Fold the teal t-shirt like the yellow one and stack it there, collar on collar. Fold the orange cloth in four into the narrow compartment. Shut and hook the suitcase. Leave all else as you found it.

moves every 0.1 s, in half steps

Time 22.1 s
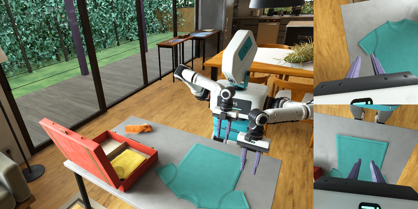C527 R581684497493599491583501444036e531601553 L589685432491599487417500556040e669622457

R571546486504500495500 L482550464503500498500
R569546485504500495500 L485552469
R567548486504500495500e547518451 L487556475502500499500
R558558487504500495500e543522456 L491558482503500498500
R546566490505500497500 L491562486503500498500
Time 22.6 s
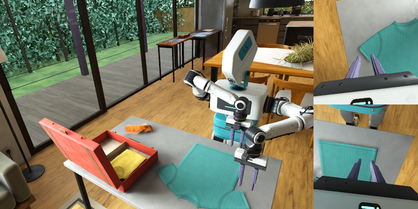C527 R599698494497600496583500443036e544607539 L586700424493599490417500556040e662630454

R538572493504500495500 L493564488503500498500
R535572492502500496500 L494560487
R527560495502500496500 L494548490502500499500
R518542495 L496534493
R509522499502500499500 L498518497
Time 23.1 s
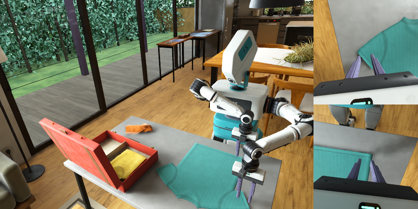C527 R608715492500600500582500443036e551617530 L584715421495600493417500556040e657638452

hold
L500500500
hold
hold
R502506499 L498506497
R502514499 L497514492
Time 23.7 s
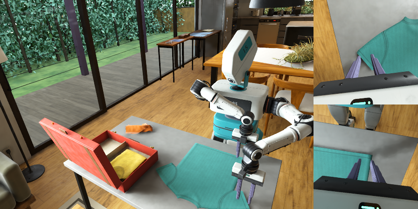C527 R608716492500600500582500443036e551617529 L584716421495600493417500556040e657639452

R501520497 L496518490
R502518499 L496516490
R500510500 L498510497
L500504500
hold
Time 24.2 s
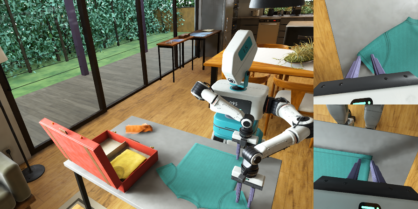C527 R608720492500600500582500443036e552619528 L583720420495600493417500556040e656641452

hold
R500500500 L500502500
R500502500 L499504498
L499506498
R500504500 L500506500
L500506500
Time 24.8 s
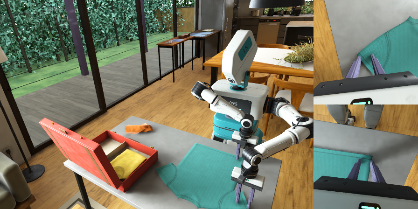C527 R608720492500600500582500443036e552620528 L583721419495600493417500556040e656641452

R500502500 L500506500
R500502500 L500506500
L500506500
R500504500 L500508500
hold
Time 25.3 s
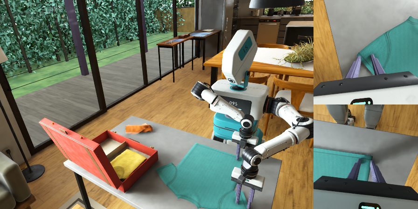C527 R608721492500600500582500443036e552620528 L583721419495600493417500556040e655642452

hold
R500502500
L500506500
R500504500
L500508500
hold
hold
hold
R500504500
L500506500
hold
L500508500
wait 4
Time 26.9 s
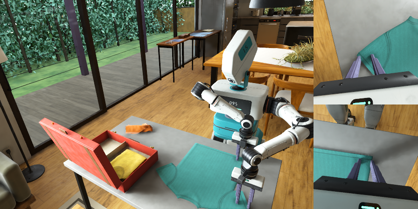C527 R608721492500600500582501443036e552620528 L583721419495600493417500556040e655642452

R500504500499500498497 L500506500502500499497
L500508500
L500508500500500500500
R500504500500498500497 L500508500500500500508
L500508500500500500497
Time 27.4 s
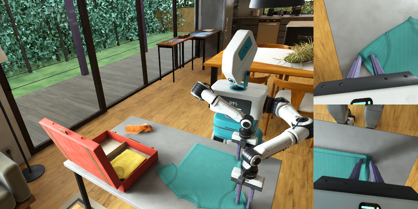C527 R608721492500600500583500444030e552620528 L583721419495600493417500556037e655642452

R502504499502500499497
hold
R501504497500500500497
L502506499500500500497
R500506500499500498497
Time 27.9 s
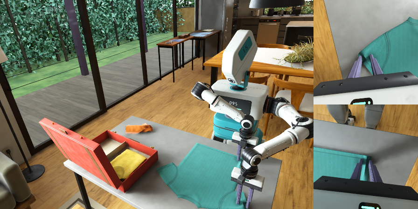C527 R608721492500600500583500444022e552620528 L583721419495600493417500556032e655642452

L502508499500500500497
R500504500500500500497
L501506502502500499497
R500506500500500500497
L500508500500500500497
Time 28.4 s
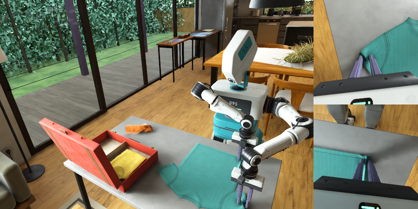C527 R608721492500600500583500444016e552620528 L583721419495600493417500556023e655642452

R500504500500500500497
L503508501500500500497
R500506500502500499497
L502508499502500499497
R502504499499500498497
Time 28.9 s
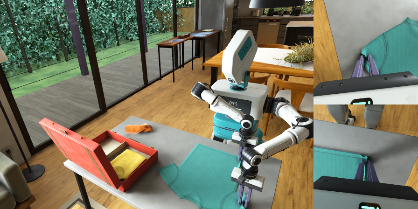C527 R608721492500600500583500444006e552620528 L583721419495600493417500556018e655642452

L500508500500500500497
R499506498500500500497
L501510502500500500497
hold
L503510501502500499497
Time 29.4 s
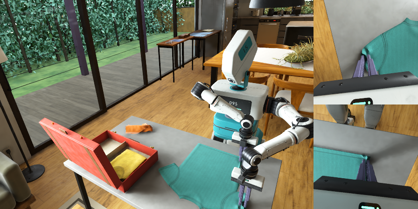C527 R608721492500600500583500444004e552620528 L583721419495600492417500556008e655642452

hold
R500506500500500500508 L502510499500500500497
hold
hold
L500510500501500497500
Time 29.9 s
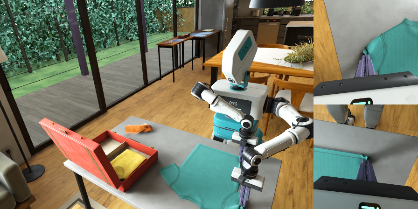C527 R608721492500600500583500444004e552620528 L583721419494600493417500556004e656642452

hold
L503510501500500500508
hold
hold
L502508499
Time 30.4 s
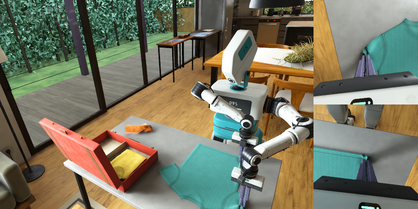C527 R608721492500600500583500444004e552620528 L583721419494600492417500556005e656642452

hold
hold
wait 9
R498504501501500497504 L501498502499500498504
R498498501500500496500 L499488503
R497494502497500495500 L495478503
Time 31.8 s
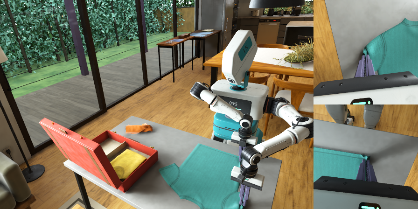C527 R608721492502600499583498444004e550620528 L583720420495600492417501556004e655641452

R497492502496500493500 L492472505498500501500
R497490502496500493500 L490468506496500500500
R497490502496500493500 L488468507496500500500
R497488502493500493500 L484466512496502500500
R493488504493500493500 L481466514494500502500
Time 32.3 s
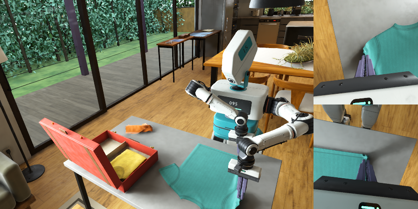C527 R607718493509599494582489444004e544618532 L579711422495599488417502556004e654637453

R492488505495500492500 L475466516495500503500
R492488505495500492500 L472466520497500502500
R492488505494500490500 L469468522496500500500
R488490507494500490500 L466470524494500502500
R486490509494500490500 L462476526494500502500
